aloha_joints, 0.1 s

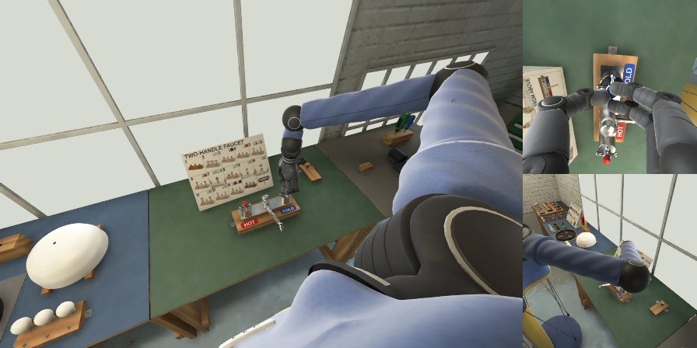R joints 96 73 -117 119 -70 -9 -34, 560 -493 147, 0 0 -100, -98 22 0, 0, tips 0 -11 159, 15 8 160, -15 8 160. Torso joints 895. Base. Camera 122 -56 863, 58 -40 -71, -57 -82 0
[1.677, 1.279, -2.041, 2.076, -1.228, -0.157, -0.590, 0.00, 0.000, -0.011, 0.159, 0.015, 0.008, 0.160, -0.015, 0.008, 0.160, 0.895, 0.000, 0.000, 0.000]

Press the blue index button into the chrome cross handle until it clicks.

[1.672, 1.277, -2.041, 2.074, -1.223, -0.159, -0.590, 0.00, 0.000, -0.009, 0.157, 0.015, 0.006, 0.159, -0.015, 0.005, 0.159, 0.895, 0.000, 0.000, 0.000]
